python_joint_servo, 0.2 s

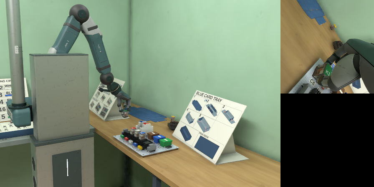R joints 93 20 143 -20 -16, 41 -408 136, -16 -3 -99, 15 -99 0, 12, tips 16 28 124, 17 65 125, 7 45 63. Torso joints 679. Base. Camera -1361 367 556, 83 -52 -19, -53 -85 2
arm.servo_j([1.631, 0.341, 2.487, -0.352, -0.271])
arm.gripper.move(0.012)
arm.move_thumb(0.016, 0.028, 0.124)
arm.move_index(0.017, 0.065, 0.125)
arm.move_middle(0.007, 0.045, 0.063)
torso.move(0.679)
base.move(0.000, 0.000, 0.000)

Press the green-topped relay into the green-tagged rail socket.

arm.servo_j([1.775, 0.387, 2.495, -0.400, -0.288])
arm.gripper.move(0.000)
arm.move_thumb(0.019, 0.048, 0.118)
arm.move_index(0.018, 0.045, 0.118)
